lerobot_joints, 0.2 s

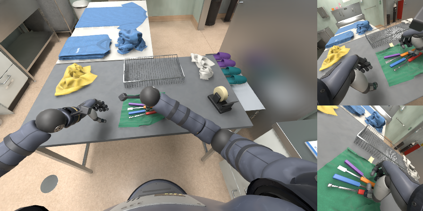R joints 35 9 -54 99 3 -91 58, 533 8 880, 1 3 -100, 100 -7 1, 13, tips 17 27 107, 17 67 108, 6 43 74, -10 41 64, -22 40 57. L joints 12 59 -30 126 37 -53 58, 470 207 917, 7 -38 -92, -100 0 -7, 45, tips 15 -17 125, 21 -77 126, 4 -77 125, -13 -78 121, -27 -79 109. Torso joints 736. Base. Head -6 54. Camera 123 -7 1438, 58 -6 -81, -10 -99 0
{"right_j1.pos": 35.4, "right_j2.pos": 8.6, "right_j3.pos": -53.7, "right_j4.pos": 98.7, "right_j5.pos": 2.9, "right_j6.pos": -91.1, "right_j7.pos": 58.4, "right_grip.pos": 14, "right_thumb_x.pos": 17.1, "right_thumb_y.pos": 26.8, "right_thumb_z.pos": 106.7, "right_index_x.pos": 17.2, "right_index_y.pos": 67.0, "right_index_z.pos": 108.1, "right_middle_x.pos": 6.5, "right_middle_y.pos": 43.1, "right_middle_z.pos": 73.5, "right_ring_x.pos": -9.7, "right_ring_y.pos": 40.7, "right_ring_z.pos": 64.0, "right_little_x.pos": -21.7, "right_little_y.pos": 39.5, "right_little_z.pos": 56.7, "left_j1.pos": 11.9, "left_j2.pos": 59.1, "left_j3.pos": -30.3, "left_j4.pos": 125.7, "left_j5.pos": 37.3, "left_j6.pos": -52.8, "left_j7.pos": 58.2, "left_grip.pos": 46, "left_thumb_x.pos": 15.0, "left_thumb_y.pos": -17.0, "left_thumb_z.pos": 124.7, "left_index_x.pos": 21.1, "left_index_y.pos": -76.5, "left_index_z.pos": 125.7, "left_middle_x.pos": 4.0, "left_middle_y.pos": -76.7, "left_middle_z.pos": 125.4, "left_ring_x.pos": -12.8, "left_ring_y.pos": -77.5, "left_ring_z.pos": 121.4, "left_little_x.pos": -27.1, "left_little_y.pos": -79.4, "left_little_z.pos": 109.4, "t1.pos": 736.3, "forward.pos": 0.0, "left.pos": 0.0, "turn_left.pos": 0.0, "pan.pos": -5.8, "tilt.pos": 54.3}

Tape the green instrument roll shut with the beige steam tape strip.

{"right_j1.pos": 32.2, "right_j2.pos": 13.8, "right_j3.pos": -50.5, "right_j4.pos": 106.5, "right_j5.pos": 6.1, "right_j6.pos": -88.9, "right_j7.pos": 57.6, "right_grip.pos": 14, "right_thumb_x.pos": 17.0, "right_thumb_y.pos": 26.7, "right_thumb_z.pos": 106.9, "right_index_x.pos": 17.0, "right_index_y.pos": 66.9, "right_index_z.pos": 108.0, "right_middle_x.pos": 6.5, "right_middle_y.pos": 43.4, "right_middle_z.pos": 74.6, "right_ring_x.pos": -9.7, "right_ring_y.pos": 40.9, "right_ring_z.pos": 65.4, "right_little_x.pos": -21.7, "right_little_y.pos": 39.5, "right_little_z.pos": 58.7, "left_j1.pos": 11.9, "left_j2.pos": 59.0, "left_j3.pos": -30.3, "left_j4.pos": 125.7, "left_j5.pos": 37.2, "left_j6.pos": -52.8, "left_j7.pos": 58.2, "left_grip.pos": 46, "left_thumb_x.pos": 14.9, "left_thumb_y.pos": -16.9, "left_thumb_z.pos": 124.8, "left_index_x.pos": 21.1, "left_index_y.pos": -76.7, "left_index_z.pos": 125.7, "left_middle_x.pos": 4.0, "left_middle_y.pos": -76.7, "left_middle_z.pos": 125.3, "left_ring_x.pos": -12.9, "left_ring_y.pos": -77.7, "left_ring_z.pos": 121.4, "left_little_x.pos": -27.0, "left_little_y.pos": -79.6, "left_little_z.pos": 109.4, "t1.pos": 736.3, "forward.pos": 0.0, "left.pos": 0.0, "turn_left.pos": 0.0, "pan.pos": -6.0, "tilt.pos": 54.3}
